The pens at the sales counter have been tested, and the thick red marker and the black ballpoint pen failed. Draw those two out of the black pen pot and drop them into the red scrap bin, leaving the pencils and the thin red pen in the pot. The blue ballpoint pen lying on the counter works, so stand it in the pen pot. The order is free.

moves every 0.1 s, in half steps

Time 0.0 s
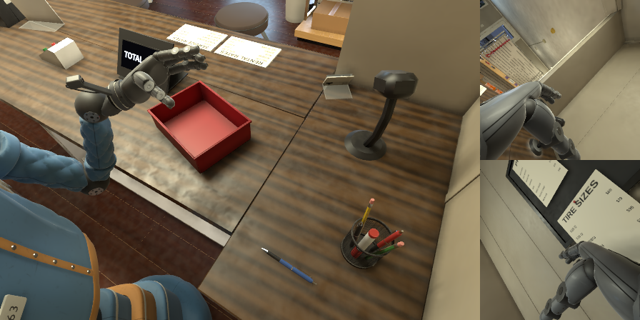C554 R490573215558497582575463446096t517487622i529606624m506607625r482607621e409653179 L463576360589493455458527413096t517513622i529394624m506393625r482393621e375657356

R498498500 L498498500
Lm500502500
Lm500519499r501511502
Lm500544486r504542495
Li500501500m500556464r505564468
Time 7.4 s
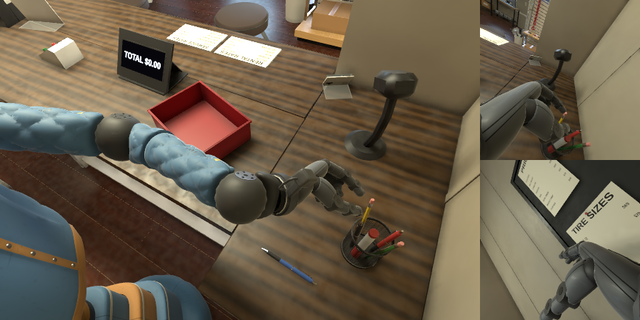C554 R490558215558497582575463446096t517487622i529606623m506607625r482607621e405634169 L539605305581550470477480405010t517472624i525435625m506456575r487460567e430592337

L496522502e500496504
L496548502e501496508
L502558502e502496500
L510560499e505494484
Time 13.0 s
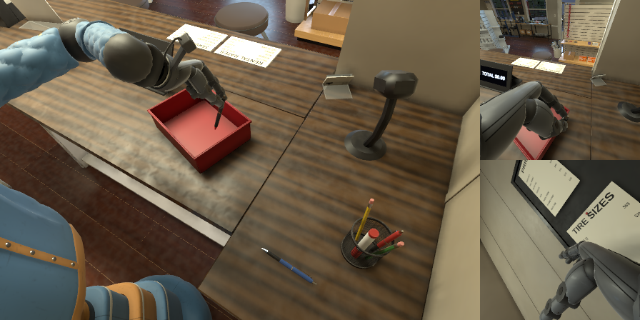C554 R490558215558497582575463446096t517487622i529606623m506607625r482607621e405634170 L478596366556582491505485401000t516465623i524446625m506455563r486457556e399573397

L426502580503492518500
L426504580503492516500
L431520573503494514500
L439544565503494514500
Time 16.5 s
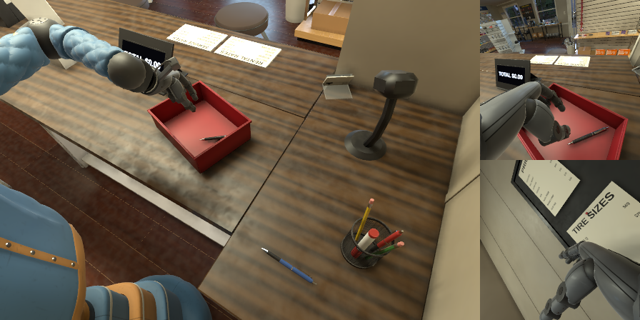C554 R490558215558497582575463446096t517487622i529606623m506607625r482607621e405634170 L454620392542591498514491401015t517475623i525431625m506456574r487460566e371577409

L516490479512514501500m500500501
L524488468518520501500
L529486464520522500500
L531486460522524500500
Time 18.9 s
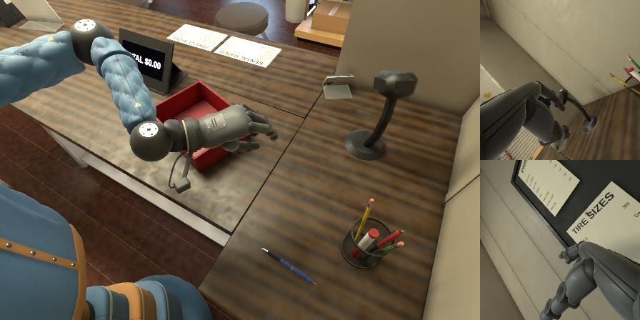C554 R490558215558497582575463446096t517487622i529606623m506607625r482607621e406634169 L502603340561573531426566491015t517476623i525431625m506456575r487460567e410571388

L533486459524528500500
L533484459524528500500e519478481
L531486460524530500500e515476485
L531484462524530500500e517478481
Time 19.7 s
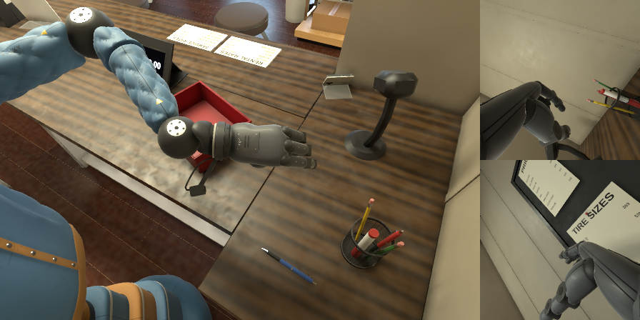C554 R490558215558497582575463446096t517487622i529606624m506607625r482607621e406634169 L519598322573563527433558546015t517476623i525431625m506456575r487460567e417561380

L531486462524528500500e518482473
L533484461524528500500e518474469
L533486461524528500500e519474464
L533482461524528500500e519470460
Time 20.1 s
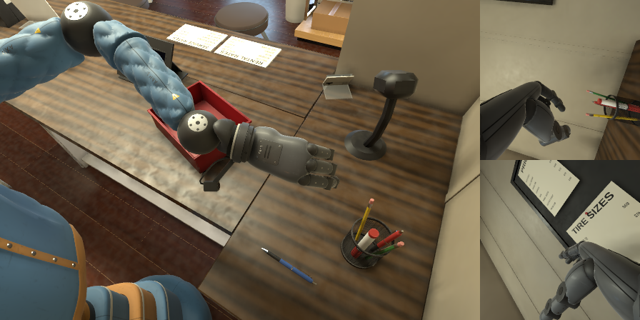C554 R490558215558497582575463445096t517487622i529606623m506607625r482607621e406634169 L526595314578559523444548567015t517476623i525431625m506456575r487460567e421556373

L533482461524528500500
L531486462524528500500
L533484461524528500500
L533486463524528500500
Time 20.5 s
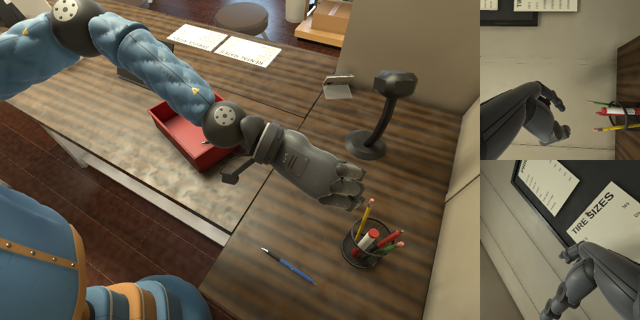C554 R490558215558497582575463445096t517487622i529606624m506607625r482607621e405634169 L535592304582555516462531587015t517476623i525431625m506456575r487460567e426550362

L531486464522526500500
L526492468520524500500
L520498474516520501500
L511516485510512501500
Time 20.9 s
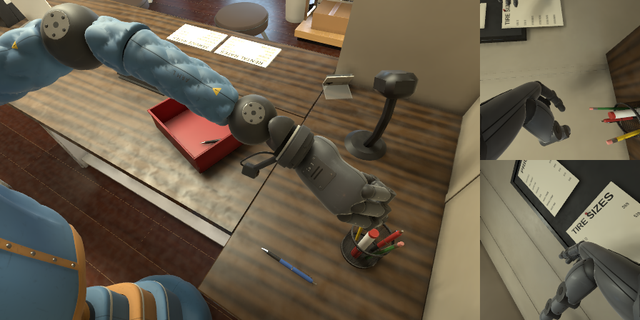C554 R490558214558497582575463445096t517487622i529606623m506607625r482607621e405634169 L542591297584554510477518596015t517476623i525431625m506456575r487460567e430547349

L504530494504506500500
L498522500
L496506502
L496496502
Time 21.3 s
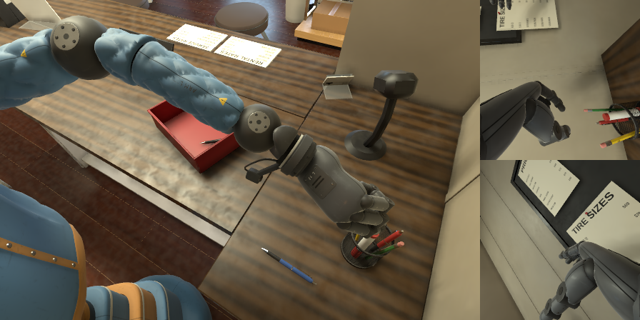C554 R490558215558497582575463446096t517487622i529606624m506607625r482607621e405634169 L542595297584554509479517596015t517476623i525431625m506456575r487460567e431551348

hold
hold
hold
L496498504
L494498506
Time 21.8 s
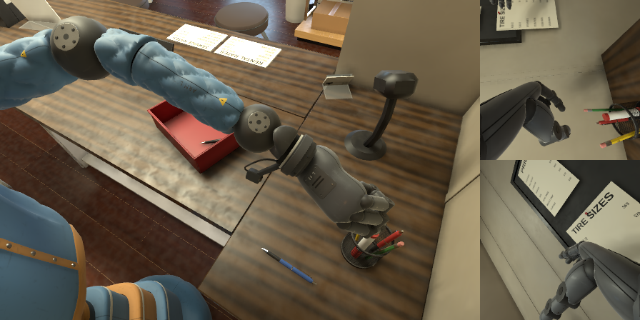C554 R490558215558497582575463446096t517487622i529606623m506607625r482607621e405634169 L542596297584554509479517596015t517476623i525431625m506456575r487460567e431551348

hold
hold
hold
R496502502 L496502500
R496516502e500514494 L496516502e504520496
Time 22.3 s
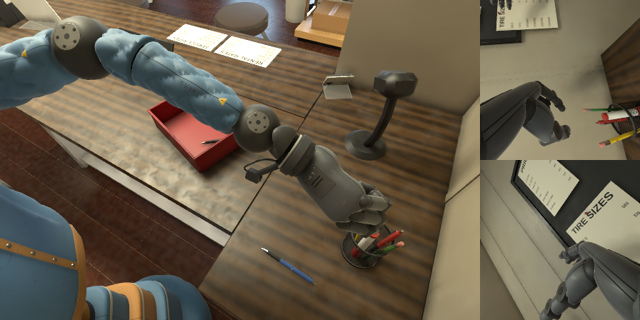C554 R490559215558497582575463445096t517487622i529606623m506607625r482607621e405634169 L542596297584554509479517596015t517476623i525431625m506456575r487460567e431552349

R498532502e501530490 L496532502e504536498
R498544502e499540492 L498544502e504546500
R498544502e498542496 L498544502e506546502
R496540500e500540496 L496540502e504542502
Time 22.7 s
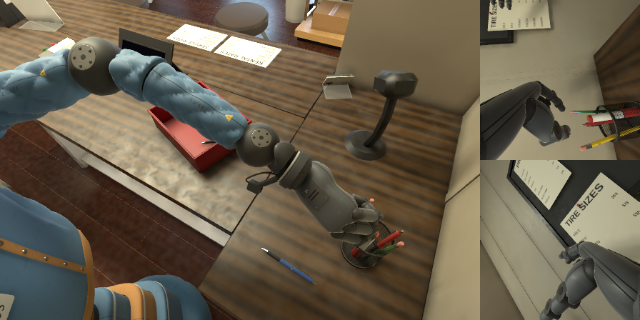C554 R491569215558497582575463445096t517487622i529606623m506607625r482607621e404642168 L542607297584554509479517596015t517476623i525431625m506456575r487460567e432560349

R494526500e512534493 L494526502e502532502
R494510502e512518495 Le502516500
R496498502
hold
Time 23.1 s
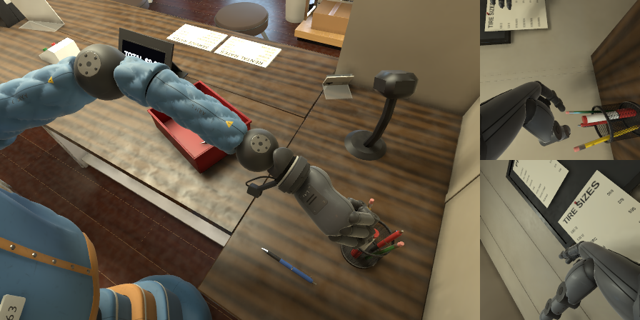C554 R490572215558497582575463446096t517487622i529606623m506607625r482607621e405647167 L542609297584554509479517596015t517476623i525431625m506456575r487460567e432564350

hold
hold
L504516496502494494500
L511534491503490490500
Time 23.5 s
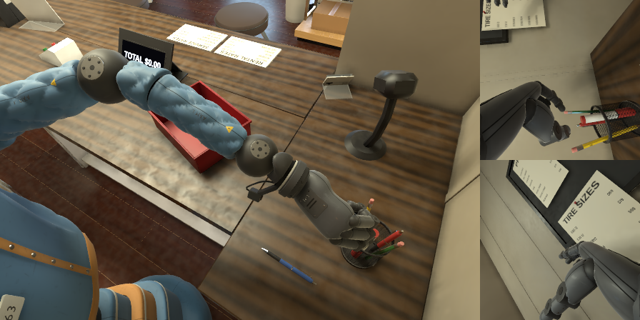C554 R490572215558497582575463446096t517487622i529606623m506607625r482607621e405647167 L543612296585551512477517596015t517476623i525431625m506456575r487460567e432566350

L515546493501490492500
L520546498501492492500
L520544502
L518538505500498498500
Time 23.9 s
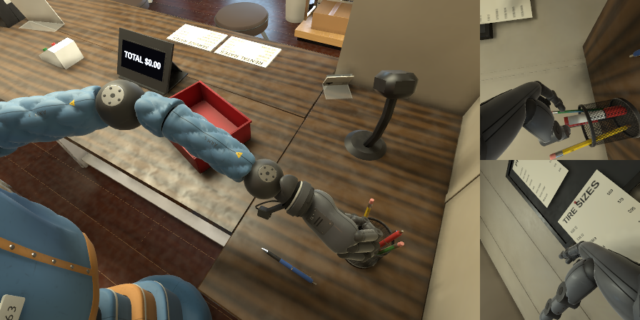C554 R490572215558497582575463446096t517487622i529606623m506607625r482607621e405647167 L548622296586548516473517595015t517476623i525431625m506456575r487460567e435579346

L515528507
L510522503
L504510504
L498502502
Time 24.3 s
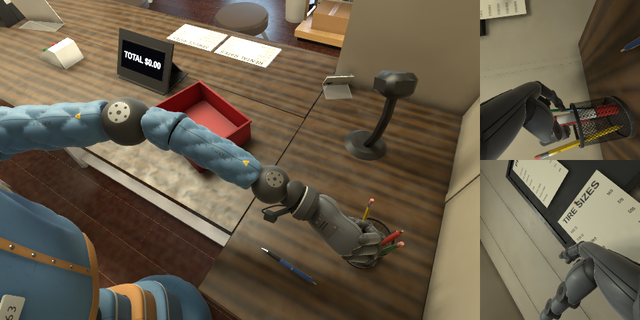C554 R490572215558497582575463445096t517487622i529606623m506607625r482607621e405647167 L551626296586547516473517595015t517476623i525431625m506456575r487460567e435585341

hold
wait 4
Lt500496500i500504500
hold
Lt500496500i500504500
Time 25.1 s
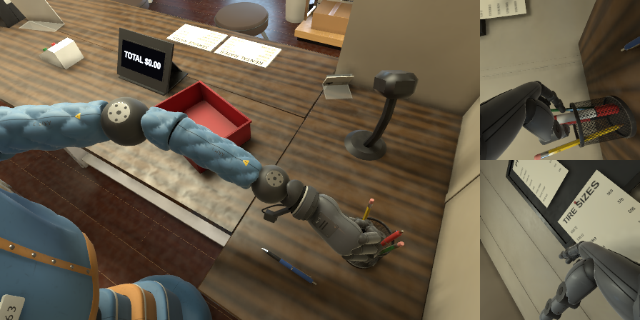C554 R490572215558497582575463445096t517487622i529606623m506607625r482607621e405647167 L551626297586548516473517595010t517472623i525435625m506456575r487460567e435585341

Lt500497500i500504500
Lt500497500i500504500
Lt500497500i500504500
Lt500497500i500504500
Lt500497500i500505500
Li500503499
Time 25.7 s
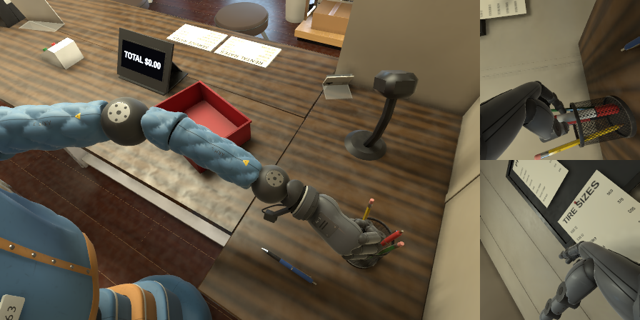C554 R490572215558497582575463446096t517487622i529606623m506607625r482607621e405647167 L551626297586548516473517595005t517469624i525439625m506456575r487460567e435585342

Lt501491497i499509496m500500497r500500498
Lt502484494i499515493r500500497
Lt502483494i499516493m500500497
Lt503483495m500500497r500500497
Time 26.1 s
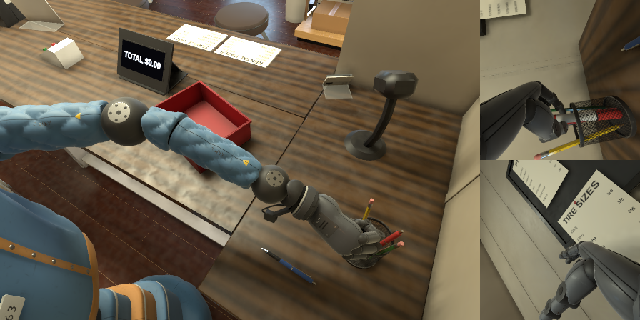C554 R490572215558497582575463446096t517487622i529606623m506607625r482607621e405647167 L551626297586548516473517595002t515467623i525441624m506456572r487460564e435585342

Lm500500497r500500497
Lm500500497
Lm500500497r500500497
hold
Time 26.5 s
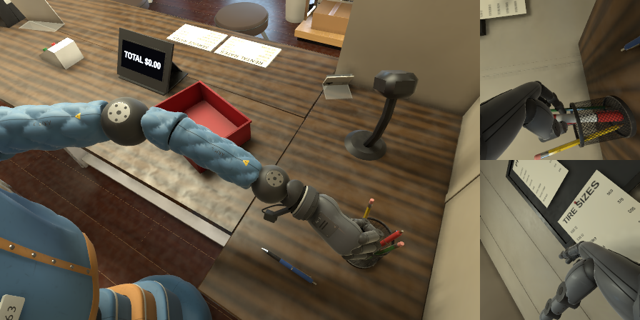C554 R490572215558497582575463446096t517487622i529606623m506607625r482607621e405647167 L551626297586548516473517595002t515467623i525441624m506456568r487460561e435585342

L494486500t505484495m500500497r500500497
L494470500
L496450502m500500497r500499498
L496436500
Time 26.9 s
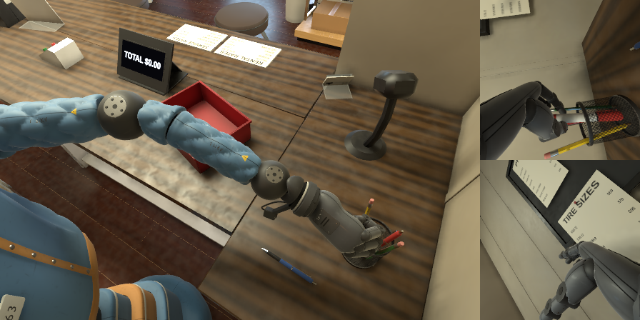C554 R490572215558497582575463446096t517487622i529606623m506607625r482607621e405647167 L551621296586547516473517595002t515467623i525441624m506456565r487460558e435580342

L494426498
L492422499m500499499r500499499
L492414501
L488406503498498500500
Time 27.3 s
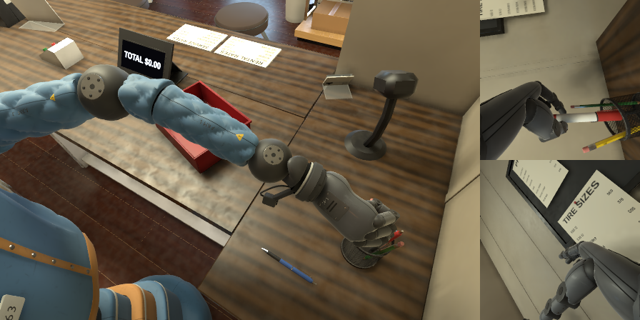C554 R490572215558497582575463445096t517487622i529606624m506607625r482607621e405647167 L550604296587547516473517595002t515467623i525441624m506455564r487458557e434566341

L475420518496490500500
L455456542492478503500
L438484561490470503500e467444561
L431496567488468503500e467466573
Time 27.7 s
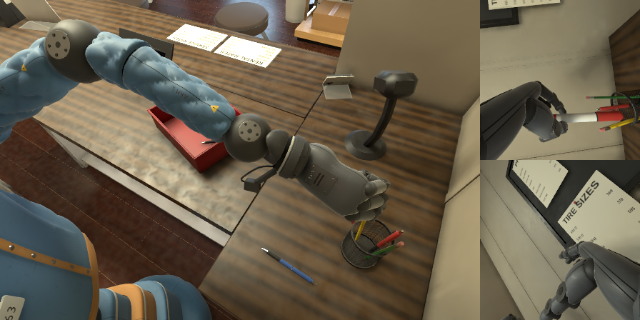C554 R490572215558497582575463446096t517487622i529606623m506607625r482607621e405647167 L541593304583549526459522589002t515467623i525441624m506455564r487458557e428551350

L431500567488466503500e470486575
L431502567490464503500
L431504567490464505500t506484495r500499500
L431504567488464505500
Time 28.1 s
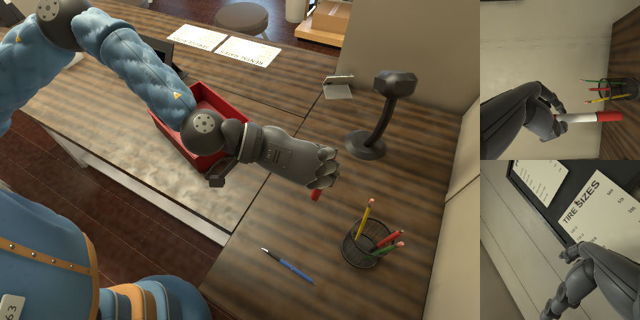C554 R490572215558497582575463446096t517487622i529606623m506607625r482607621e405647167 L526594319573554542437528573003t516467623i525441624m506455564r487458557e420547364

L431502567488464503500
L433504569488464503500e471486534
L433502569490464503500e470484530
L433502569490464505500e470488530
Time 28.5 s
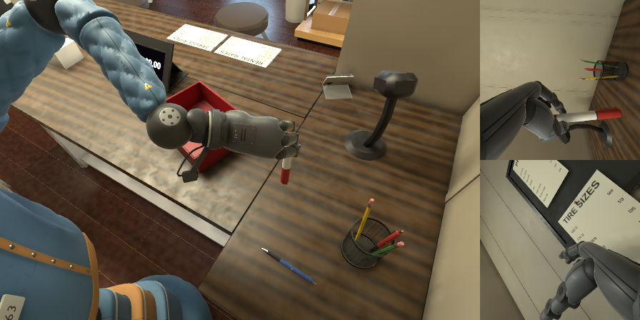C554 R490572215558497582575463446096t517487622i529606623m506607625r482607621e405647167 L511596334559560555420532551003t517467623i525441624m506455564r486457557e413544373

L433502569488464505500e470490530
L433504569488464503500e470494530
L433504569488464503500e471504534
L435504571488464505500e471520542
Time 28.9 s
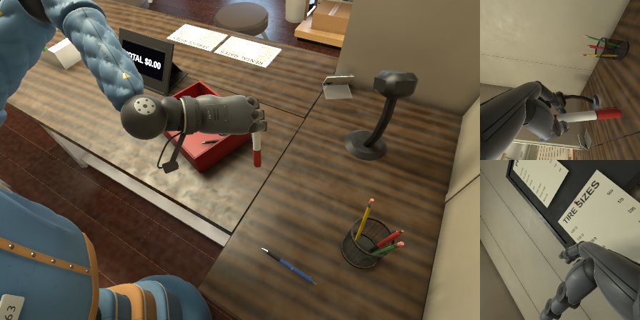C554 R490572215558497582575463446096t517487622i529606623m506607625r482607621e405647167 L496597349541566562409533525003t517467623i525441624m506455564r486457557e405543381

L435502571490464505500
L433502571490464503500
L433500569488464503500
L433502569488464505500e464504529
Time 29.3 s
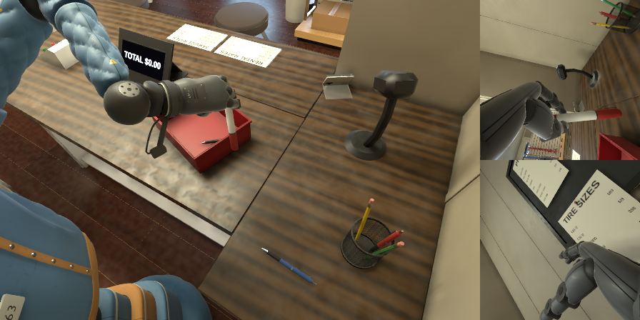C554 R490572215558497582575463446096t517487622i529606623m506607625r482607621e405647167 L481598365523573565405532497003t517467623i525441624m506455564r486457557e397546390

L435504571488464505500e460504529
L435506573488464503500e460512529
L435520569490466503500e462520531
L442542561492472503500
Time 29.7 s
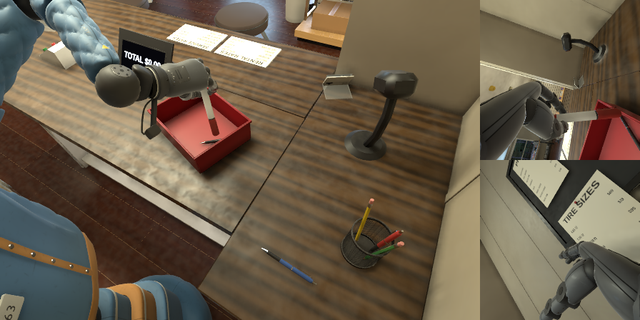C554 R490572215558497582575463446096t517487622i529606623m506607625r482607621e405647167 L466601380504579562409529470003t517467623i525441624m506455564r486457557e387548397

L454564548494480502500e482552529
L470572530e494554523
L481570517500496500500e501548516
L487560509e505544512
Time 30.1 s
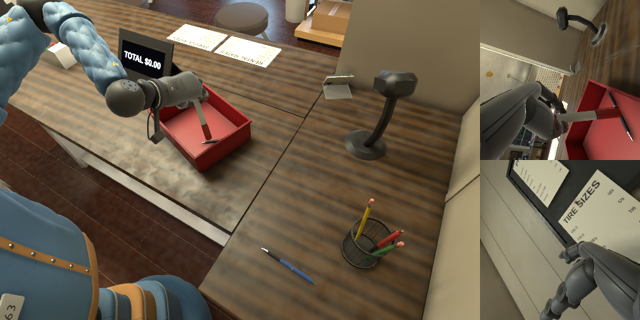C554 R490572215558497582575463446096t517487622i529606623m506607625r482607621e405647167 L459616388498580559412527460003t517467623i525441624m506455564r486457557e384559403

L490542505e501534510
L494518502e498520506
hold
hold
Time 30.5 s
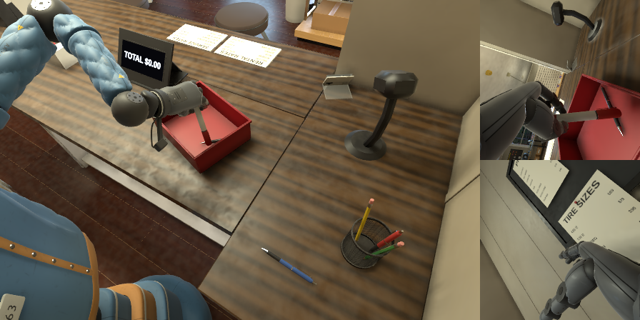C554 R490572215558497582575463446096t517487622i529606623m506607625r482607621e405647167 L457622389498580559412527460003t517467623i525441624m506455564r486457557e384564404

L500498498
Li499514495
Lt504493499i500502500m500500501
Lt502511503i501483504m500501504r500501502
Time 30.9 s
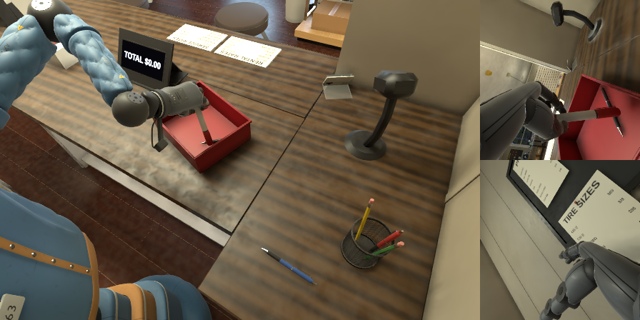C554 R490572215558497582575463446096t517487622i529606623m506607625r482607621e405647167 L458622389498580560412527460004t518467623i525439625m506455564r486457557e385564404

Lt499531502i503462501m500500506r500502506
Lt499538500i504461499m500502508r500502508
Lt499537496i503471496m500501508r500501506
Lt500522496i502486497m500500505r500501505
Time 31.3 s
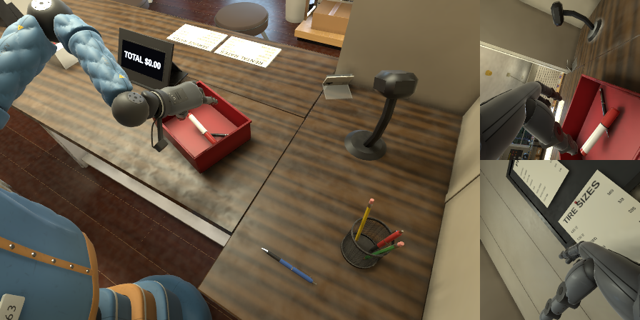C554 R490572215558497582575463446096t517487622i529606623m506607625r482607621e405647167 L458622389498580560412527460062t517506624i529399625m506457573r487459564e385564404

Lm500499503
Lr500500502
hold
hold
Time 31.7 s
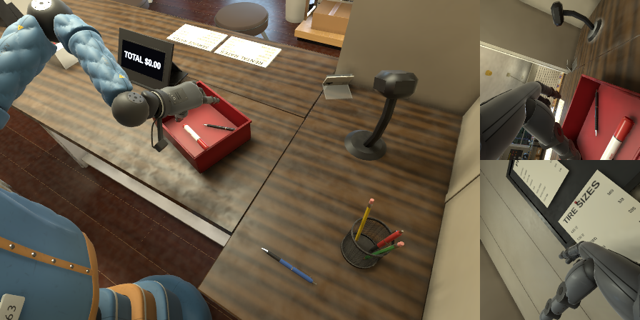C554 R490572215558497582575463446096t517487622i529606623m506607625r482607621e405647167 L458622389498580560412527460071t517513622i529395624m506456575r487460567e385564404

hold
hold
hold
hold
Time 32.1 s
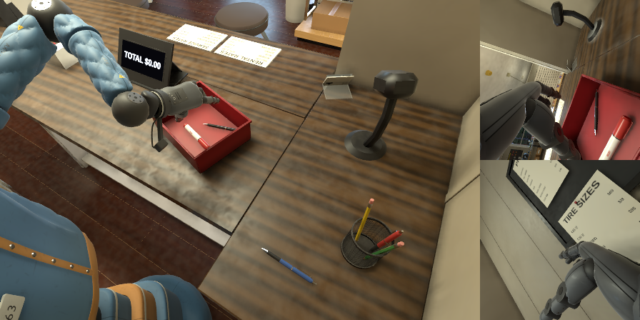C554 R490572215558497582575463446096t517487622i529606623m506607625r482607621e405647167 L458622389498580560412527460071t517513622i529395624m506456575r487460567e385564404

L506496477494496496500t500497501i499508501
L519494456487492493500t500492502i499513502
L529492438481490491500t500489501i499515499
L535490427479488490500t500490501i499512495e561488463
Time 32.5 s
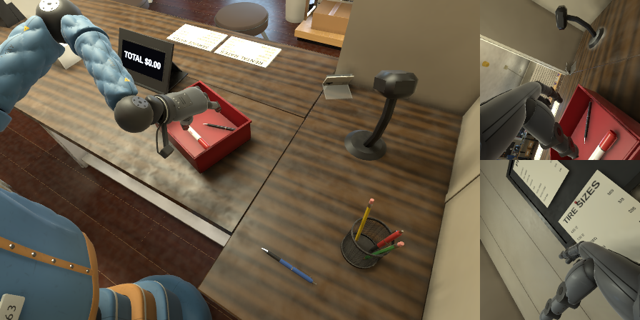C554 R490572215558497582575463446096t517487622i529606623m506607625r482607621e405647167 L463622378499586550416527452055t517504624i528410625m506456575r487460567e392563401

L540490417477484488500t500490498i499511489e569492457
L541492413475484486500t500489492i499512485e568496451
L543496410473484486500t500487487i499510489
L543496410473484486500t500488486i499510494
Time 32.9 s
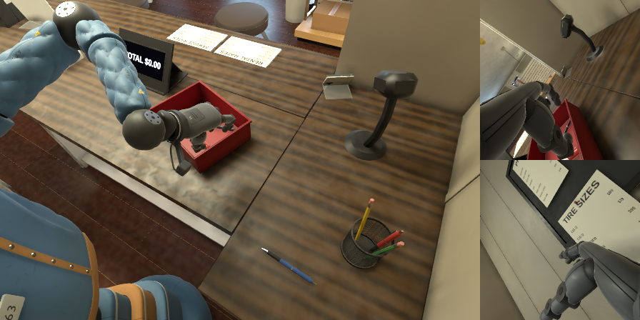C554 R490572215558497582575463445096t517487622i529606623m506607625r482607621e405647167 L473621358503594533426524437033t517489615i527424610m506456575r487460567e406562390

L543500410475484486500t500490490i499510498
L541506411475484486500t500490495i500505499e556516444
L541510411473484486500t500490498i500505500e552518442
L541514413473484484500t500496500e546522444
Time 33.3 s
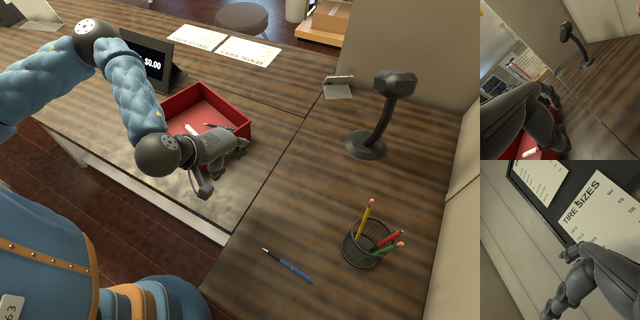C554 R490572215558497582575463445096t517487622i529606623m506607625r482607621e405647167 L483623338510598514437517424017t517477607i526432609m506456575r487460567e419566378

L541518413475484484500e544524440
L542522415475484486500t500499500
L540526415475486486500t500498500
L540528415475486486500t500496500
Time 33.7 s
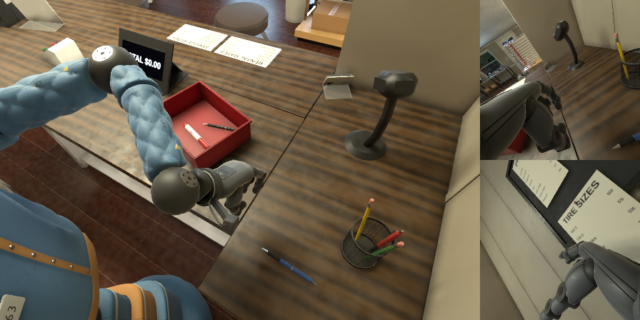C554 R490572215558497582575463445096t517487622i529606623m506607625r482607621e405647167 L494629318520598497448508415014t517476608i526433609m506456575r487460567e428573365

L538530417475486486500t500499499i500503499m500500499r500500499
L536530423477486486500t500499500i500501500m500501500r500501500e525532434
L531532433481488487500t500499499i500502499r500500499
L522534448485490491500t500499500i500499500r500500501
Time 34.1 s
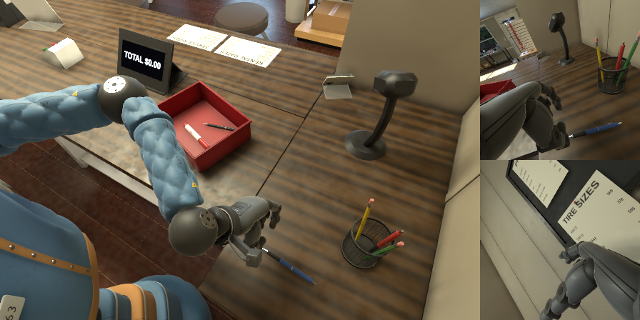C554 R490572215558497582575463445096t517487622i529606623m506607625r482607621e405647167 L502636301529595485458498409011t517474607i526435608m506457575r487460566e433580351

L512536471490494495500
L503532490m500499500
L498520500498500498500
hold
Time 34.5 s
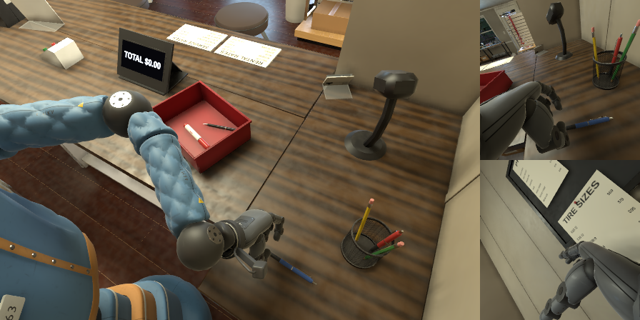C554 R490572215558497582575463446096t517487622i529606623m506607625r482607621e405647167 L504642298531593482460496409012t518473607i526434608m506456575r487460567e434586347

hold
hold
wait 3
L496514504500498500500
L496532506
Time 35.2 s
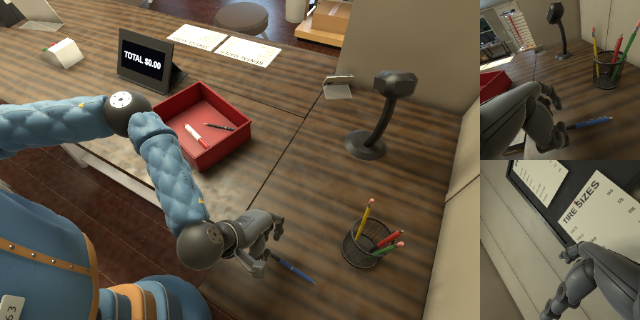C554 R490572215558497582575463445096t517487622i529606623m506607625r482607621e405647167 L503644298531593482460496408012t518473607i526434608m506456575r487460567e434586347

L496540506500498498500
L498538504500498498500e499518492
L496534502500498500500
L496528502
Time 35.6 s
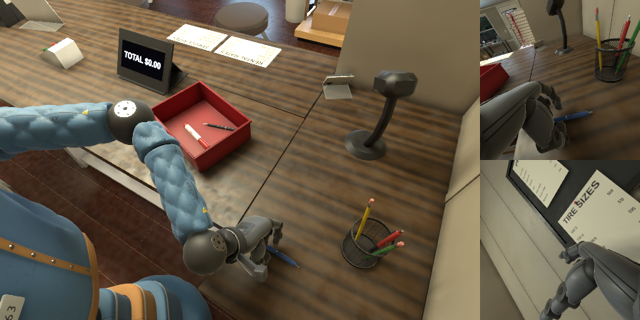C554 R490572215558497582575463446096t517487622i529606623m506607625r482607621e405647167 L503652299532593482462496408012t518473607i526434608m506456575r487460567e434591346

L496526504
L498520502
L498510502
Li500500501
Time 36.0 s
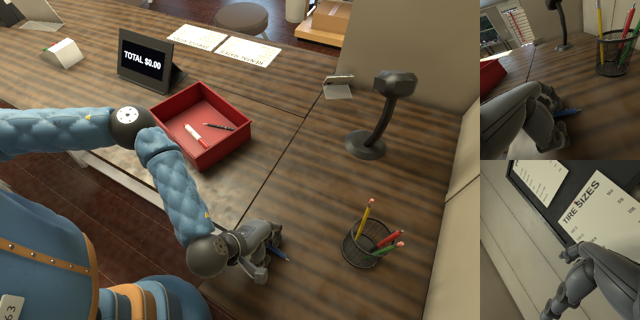C554 R490572215558497582575463446096t517487622i529606623m506607625r482607621e405647167 L503657299532593483462496408012t518473607i526434608m506456575r487460567e434594345

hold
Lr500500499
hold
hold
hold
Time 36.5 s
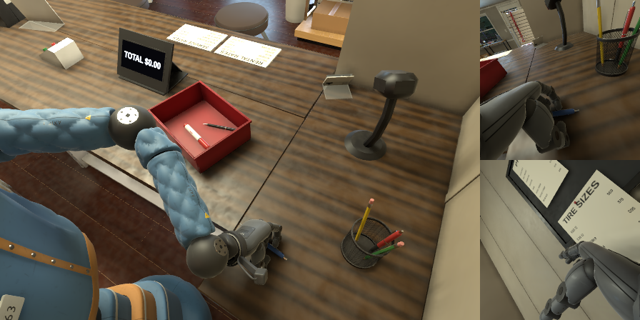C554 R490572215558497582575463446096t517487622i529606623m506607625r482607621e405647167 L504657299532593483462496408012t518473607i526434609m506456575r487460566e434594345

L494474502i500499501
L489454509
L474460530500504500500e493472545
L456480552500506500500e485480567
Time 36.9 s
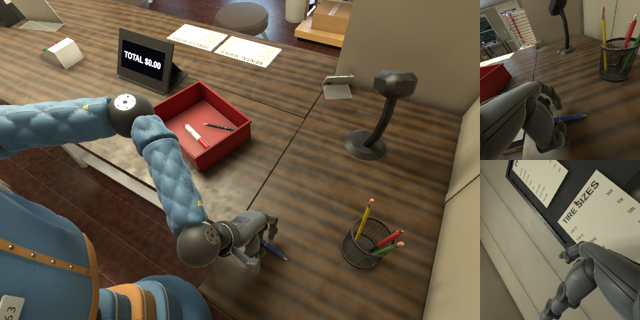C554 R490572214558497582575463446096t517487622i529606623m506607625r482607621e405647167 L500650303531593482460496409012t518473607i526433609m506456575r487460566e433590351

L448492560500506500500e478488576
L450502554500508500500i500500499e475496568
L465516539
L480528522500502500500
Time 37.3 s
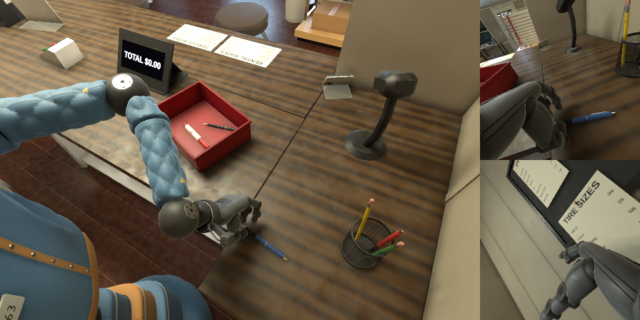C554 R490572215558497582575463446096t517487622i529606623m506607625r482607621e405647167 L491653313531593481456496410012t518473607i526434609m506456575r487460566e428589365

L491530509
L496524504
L498512502
hold
